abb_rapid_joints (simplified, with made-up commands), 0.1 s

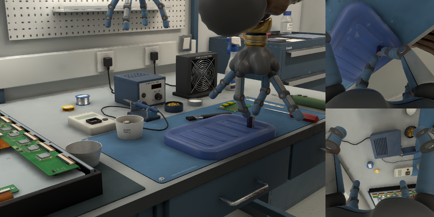R joints 52 90 -81 88 90 -99 -44, 746 -360 1090, 0 0 -100, 17 99 0, 195, tips 0 -110 179, 109 0 179, 0 109 179, -109 0 179. L joints 27 73 -106 134 66 -91 155, 376 -6 872, 0 0 -100, -71 -70 0, 17, tips 0 18 179, 146 0 158, 0 -18 179, -145 0 159. Torso joints 331. Camera 544 1024 1168, 8 -96 -27, -100 -8 -1
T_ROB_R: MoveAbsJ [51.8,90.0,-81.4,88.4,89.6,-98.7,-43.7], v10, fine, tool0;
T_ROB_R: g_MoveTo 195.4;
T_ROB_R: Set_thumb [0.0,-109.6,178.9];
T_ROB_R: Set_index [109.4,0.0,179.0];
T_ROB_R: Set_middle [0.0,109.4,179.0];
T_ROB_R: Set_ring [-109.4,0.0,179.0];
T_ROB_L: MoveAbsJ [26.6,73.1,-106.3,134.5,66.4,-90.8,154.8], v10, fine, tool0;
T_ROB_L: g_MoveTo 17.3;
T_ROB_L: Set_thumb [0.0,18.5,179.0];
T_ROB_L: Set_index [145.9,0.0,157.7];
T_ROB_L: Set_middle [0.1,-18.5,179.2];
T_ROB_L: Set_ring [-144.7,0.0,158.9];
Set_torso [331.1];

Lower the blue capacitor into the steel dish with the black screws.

T_ROB_L: g_MoveTo 7.4;
T_ROB_L: Set_thumb [0.0,14.2,178.9];
T_ROB_L: Set_index [145.3,0.0,158.6];
T_ROB_L: Set_middle [0.2,-12.5,179.2];
T_ROB_L: Set_ring [-146.3,0.0,157.7];
